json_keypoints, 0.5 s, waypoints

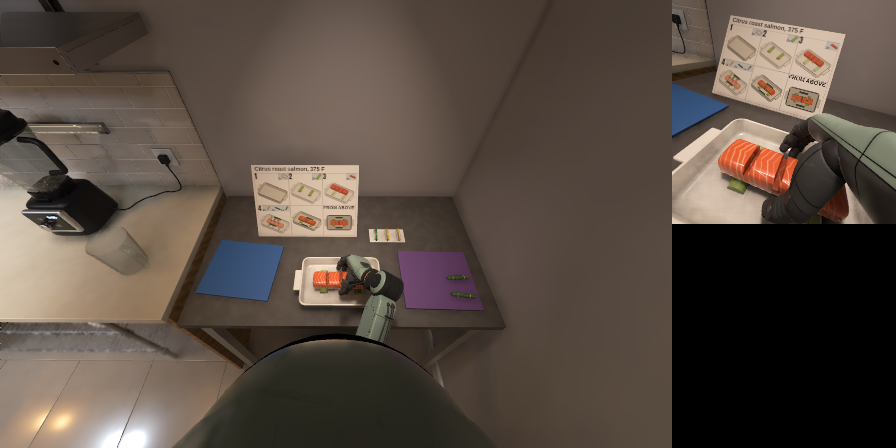R 532 -21 907, 1 43 -90, 100 -2 0, 76, tips 20 9 149, 30 104 150, 8 104 150, -13 48 78. Base. Head 0 50. Camera 107 0 1724, 64 0 -77, 0 -100 0
{"arm": {"points": [530.9, -72.4, 1015.6, 484.0, -20.4, 907.0, 579.8, -22.2, 907.1], "thumb": [19.6, 8.8, 148.7], "index": [30.5, 103.8, 150.2], "middle": [7.9, 103.7, 149.8], "ring": [-13.5, 48.2, 78.0]}, "base": [0.0, 0.0, 0.000], "head": [0.001, 0.874]}

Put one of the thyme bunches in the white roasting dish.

{"arm": {"points": [530.1, -72.5, 1065.2, 483.1, -20.5, 956.5, 579.6, -22.5, 956.7], "thumb": [19.7, 8.7, 148.6], "index": [30.4, 104.1, 150.2], "middle": [7.8, 104.3, 149.8], "ring": [-13.5, 48.3, 78.8]}, "head": [0.004, 0.874]}
